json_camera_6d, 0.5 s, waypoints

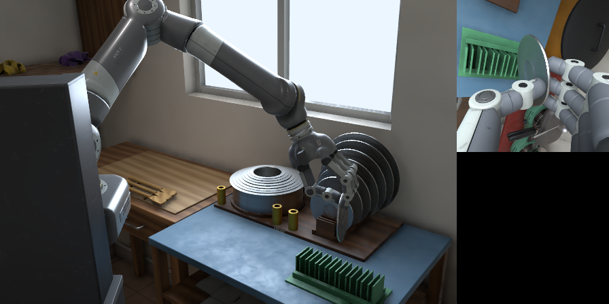R 261 115 1127, 48 87 9, 77 -36 -52, 0, tips 0 5 166, 30 26 176, 0 26 176, -30 25 177. Base. Camera 721, -4 -94 -34
{"arm": {"position": [0.261, 0.115, 1.127], "rotation": [0.425, -0.321, 0.846, 0.770, -0.363, -0.525], "gripper": 0.000, "thumb": [0.000, 0.005, 0.166], "index": [0.030, 0.026, 0.176], "middle": [0.000, 0.026, 0.176], "ring": [-0.030, 0.025, 0.177]}, "base": [0.000, 0.000, 0.000]}

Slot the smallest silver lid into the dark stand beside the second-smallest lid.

{"arm": {"position": [0.262, 0.098, 1.201], "rotation": [-0.162, -0.334, 0.928, 0.835, -0.548, -0.052], "gripper": 0.000, "thumb": [0.000, 0.007, 0.165], "index": [0.030, 0.021, 0.175], "middle": [0.000, 0.022, 0.176], "ring": [-0.030, 0.021, 0.175]}, "base": [0.000, 0.000, 0.000]}
